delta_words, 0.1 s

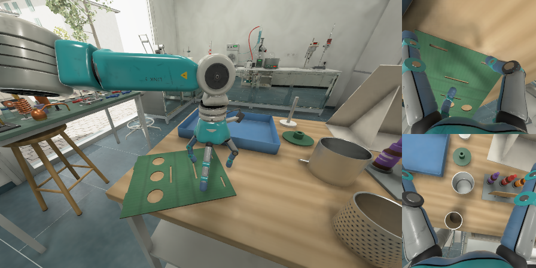R 364 21 166, 11 87 48, 60 33 -73, 126, tips 0 -105 99, 104 0 100, 0 104 100, -104 0 100. L 27 243 276, 1 100 -1, 97 -1 -23, 79, tips 0 46 123, 96 0 109, 0 -46 123, -96 0 108. Base. Head 13 30. Camera 288, 0 50 86, 100 0 0

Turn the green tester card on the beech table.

R right 0 tipaway 0t500500500i501500499m500501499r499500499 L left 1 away 1 ccw 1 open 6t500504500i500500500m500496500r500500500 B500500500
